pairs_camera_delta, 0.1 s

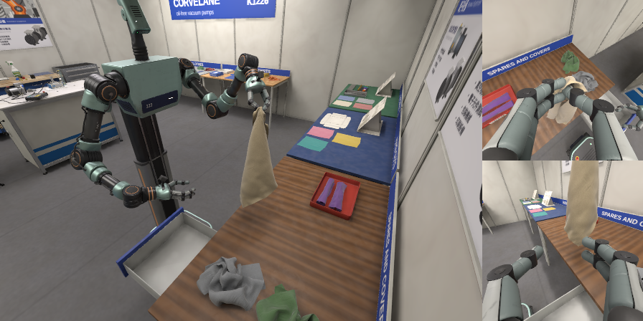R -240 123 990, 86 -10 51, 49 47 -74, 59, tips 0 -39 146, 12 37 147, -12 38 146. L 87 -213 894, 24 94 -25, -94 16 -29, 0, tips 0 7 145, 12 -3 146, -12 -1 145. Base. Camera 1716, -2 -84 -55

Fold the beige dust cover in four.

R: position x=+0 y=+0 z=+0 grip=+1 thumb thumb_x=+0 thumb_y=+0 thumb_z=+0 index index_x=+0 index_y=+0 index_z=+0 middle middle_x=+0 middle_y=+0 middle_z=+0 | L: position x=+2 y=+2 z=-1 rotation rx=+2.1 ry=-3.5 rz=-0.7 thumb thumb_x=+0 thumb_y=-25 thumb_z=-16 index index_x=+0 index_y=+20 index_z=-11 middle middle_x=+0 middle_y=+16 middle_z=-9 | base forward=+0 left=+0 turn_left=+0.0
